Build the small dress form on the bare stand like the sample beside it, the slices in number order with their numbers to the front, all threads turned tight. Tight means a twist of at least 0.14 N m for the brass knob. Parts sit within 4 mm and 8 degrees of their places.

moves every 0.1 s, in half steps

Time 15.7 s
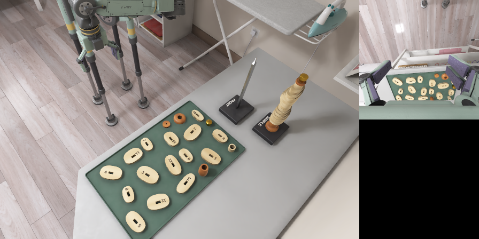C555 R431670431500600500581500559120e500637482

hold
R500494500
R500480500e500482500
R500464500e500464500
R500452500e500452500
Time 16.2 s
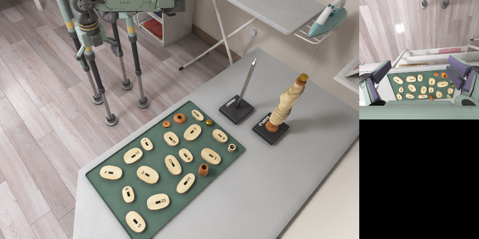C555 R431664431500600500581500559120e500634482

R500450500e500452500
R500452500e500452500
R500466500e502460501
R500484500
hold
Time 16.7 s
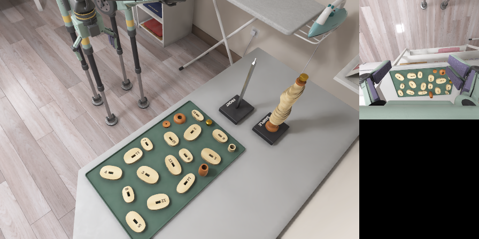C555 R431656431500600500581500559120e500623482

hold
hold
hold
hold
B504496501
B512488504
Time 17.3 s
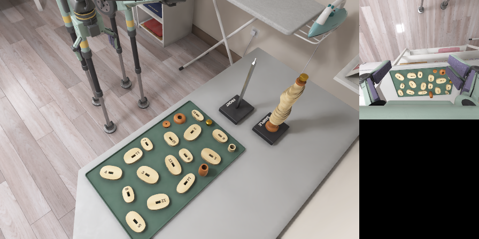C555 R431656430500600500580500559120e500623481

B522479507
B530472510
B536467512
B540463513
B541461513
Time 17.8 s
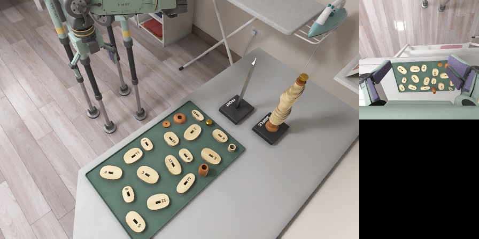C555 R434656408500600500578500562120e501623464

B541461513
B539464513
B534468511
B527475509
B520481507
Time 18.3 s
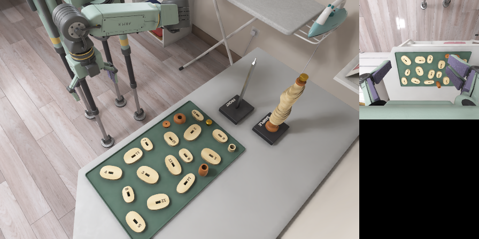C555 R438656386500600500576500566120e502623443

B511490504
R500500503
hold
hold
hold
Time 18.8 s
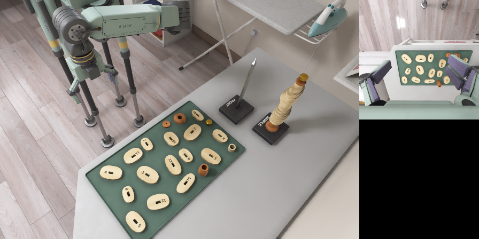C555 R438656384500600500575500566120e503623440

hold
hold
R514510505503494502500
R531522513506488505500
R550536520511480508500
R562546523514474511500e530520557
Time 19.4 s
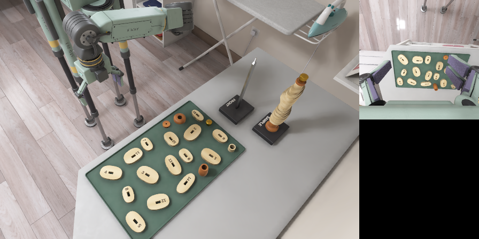C555 R444660386497600504570499571120e506627444

R573552526518470513500e530512574
R579556528517466515460e530522577
R577556530515466516460e531542570
R577558530515466516460e524532572
R577558530515466516460e516516576
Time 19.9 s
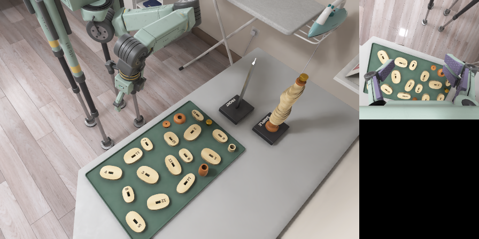C555 R463674393480597515547496588105e514634463

R579556528514466518465e514522572
R579556528511466518500
R577556527510466520500
R574554527510468520500
R577556527510466520500
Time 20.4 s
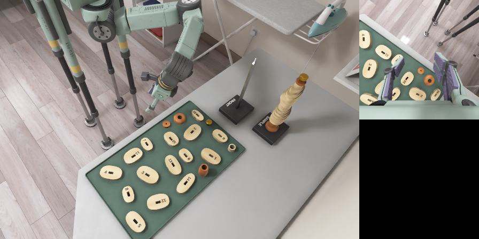C555 R482689400459590516520492598070e517645480

R577556527507466520500
R574556527506466519500
R574562527503466520500
R574568525503468520500
R562572521503472517500e495548526
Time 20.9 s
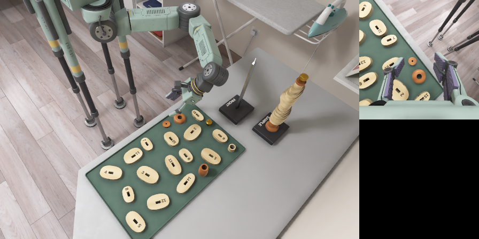C555 R502704407439579505492488599070e517659492

R550570517501478513500e495542521
R532558511500484507500
R518546506500492503500
R506526502
R502514501
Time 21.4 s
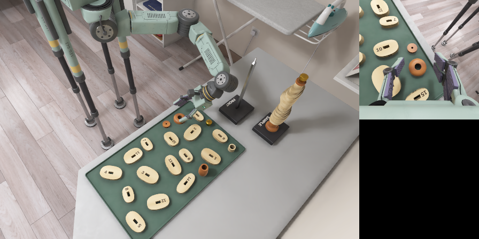C555 R510718410434575498481486597070e516667495

R500504500500500500500
hold
hold
hold
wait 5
R498514499
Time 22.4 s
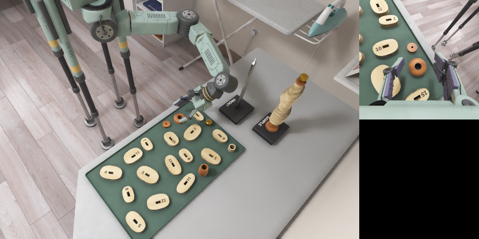C555 R510718410434575497481486597070e516668495

R497528500
R497538500
R499538502
R500530500
R500522500
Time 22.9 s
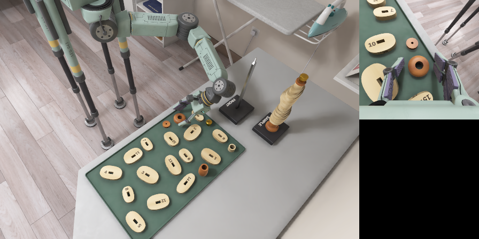C555 R509726410433574498481486597070e515672494

R500512500
R500506500
hold
R500502500500500500477
hold
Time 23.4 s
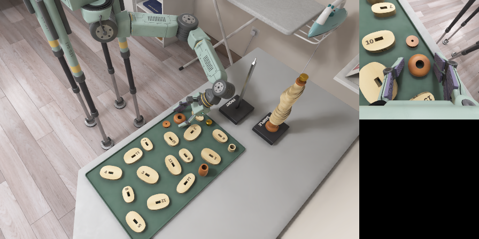C555 R509728410433575498481486597070e515673494

R500500500
hold
hold
hold
hold
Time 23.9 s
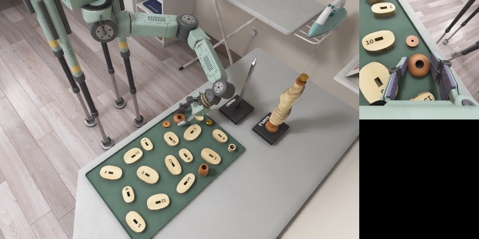C555 R509728410433575497481486597055e515673494

R500500500500500500492
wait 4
R500476500500498500500
R502450501500496500500
R508418506500488500500
R513400512500476500500
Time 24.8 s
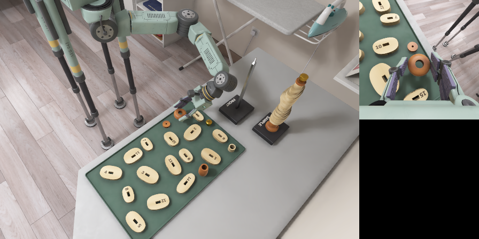C555 R510716410434575493475486596054e515669497

R525388521500460500500e486442567
R533388529499446502500
R538398533499436502500
R539412534499430502500
R542422534499430502500
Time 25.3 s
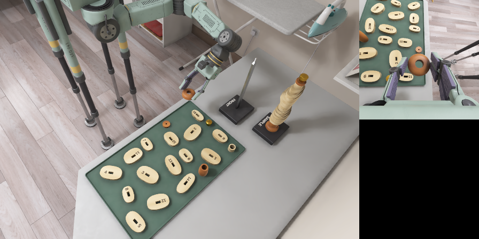C555 R519690418447575461430487570054e508655518

R545424530499430502500
R548424526499430502500e446444570
R549424521500430500500e445440561
R550424517500432500500e446436550
R554420515500428500500e446430540
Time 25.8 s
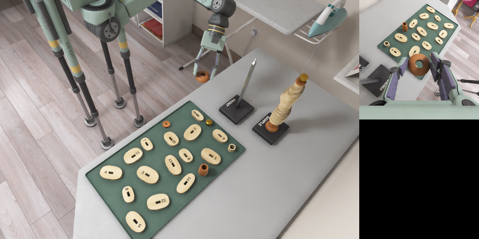C555 R531670424479575437402486516054e494641535

R554422510500430500500e445420527
R558420508498428499500e448412514
R566420504498430499500e464430501
R579422504498430499500e488454486
R596434501500438500500e520488473
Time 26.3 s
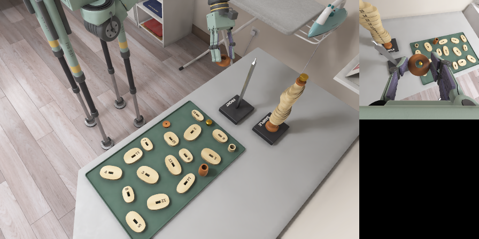C555 R549650426520575437411487456054e485623537

R613446501500446500500e547516460
R614468504500460500500e555526456
R605486503500474500500
R580500502498488499500
R558504503501494498500
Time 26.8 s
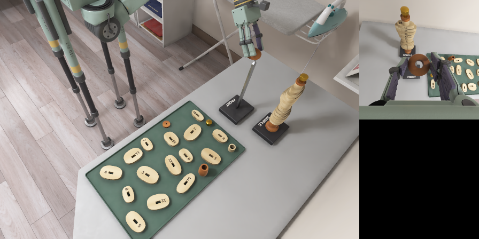C555 R574644426535574443425486435054e496626527

R533506502
R516504499
R504502501
hold
R500500500
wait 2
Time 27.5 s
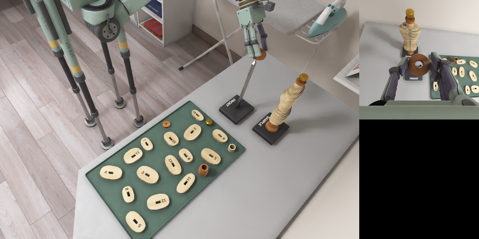C555 R577645426536575444426487434054e497627525

hold
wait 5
R495504496
R493508492
R493508492
R497506498
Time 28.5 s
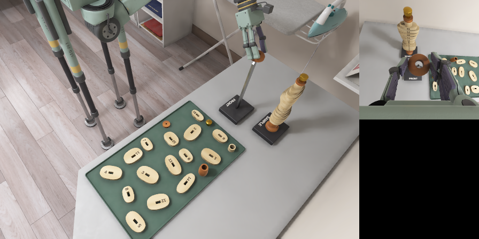C555 R576646425536575444426487434054e497627525

R500512500
R502522501
R500530500
R500536500
R500538500
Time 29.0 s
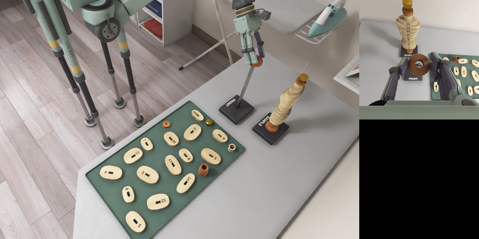C555 R576653425536575444426487434054e497629526

R500542500
R500550500
R500566500
R500582500
R500598500
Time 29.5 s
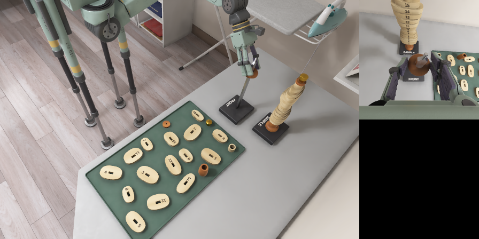C555 R576669425536575444426487434054e498636529

R500610500
R499616502
R499616502
R500616500
R500618500
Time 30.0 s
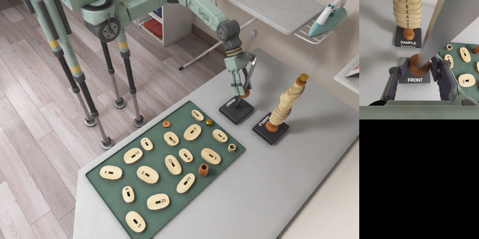C555 R576699425536575444426486434054e499649531

R500616500
R499606502
R500588500
R500560500
R500536500500500500500
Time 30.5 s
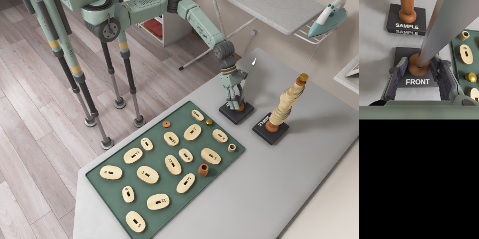C555 R576721425536575444426486435054e500661531

R500518500
R499508502
R500504500
R500502500500500500514
hold
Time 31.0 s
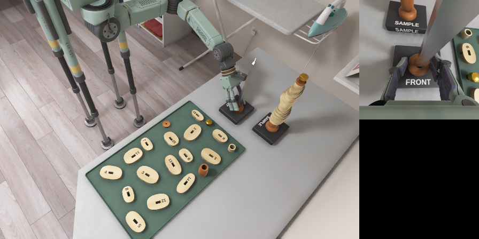C555 R576723425536574444426487435056e500662531

hold
R500500500
hold
hold
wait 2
R485494514
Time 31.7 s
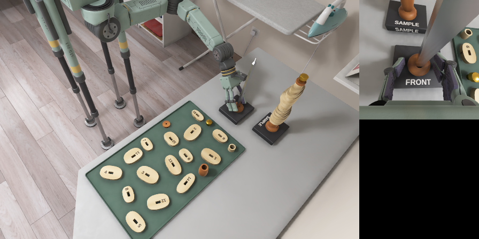C555 R576723425536574444426487435068e500663531

R468486526
R447474535501502498500
R428466527501504498500
R421464489501508498500
R424464449504512498479
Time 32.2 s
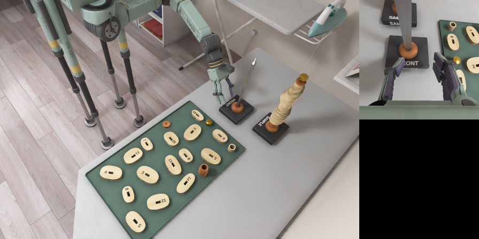C555 R560716428535574443423488437068e492657540

R438468412504514498500
R452474397504512498500
R461478392502512497500
R463478388502512497500
R466478391502512497500
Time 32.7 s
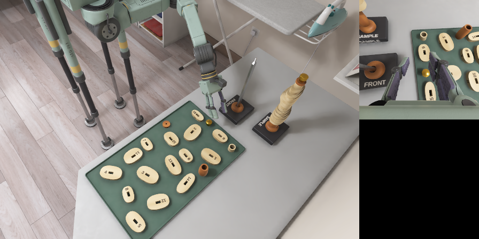C555 R548709402531575442417492445047e503652526

R465480392502512497500
R465480389502512497500
R465480389502512497500
R466478391502512497500
R467480393502512497500e525480402
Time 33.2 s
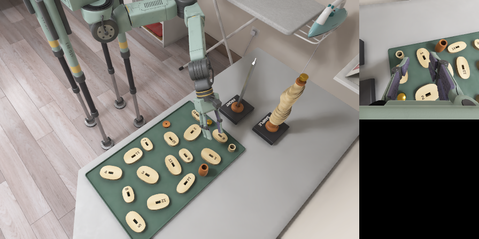C555 R540704374527576441411496455047e514649502

R465482389501512496500e521484394
R464490391502512494500
R468506405502510497500
R473518418502508497500
R485528447500506497500
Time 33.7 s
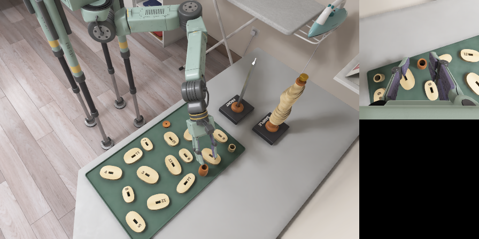C555 R531705349524577441407500463047e518648477

R491530471
R497524490
R500514497500500500500
hold
hold
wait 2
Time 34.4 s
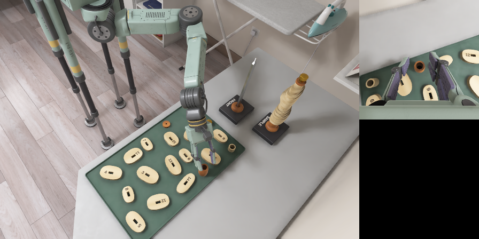C555 R531709347524577440407500464047e518651473

R497514500
R496530502
R496542502
R499546502
R499552502
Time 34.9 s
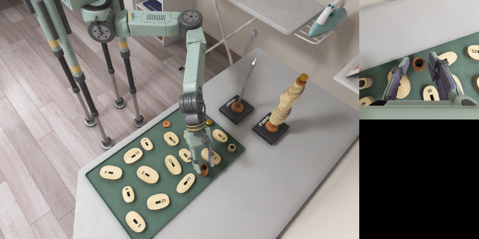C555 R530718347523577440407500463047e518655473

R500554500
R500546500
R500528500
R500512500
R499506502
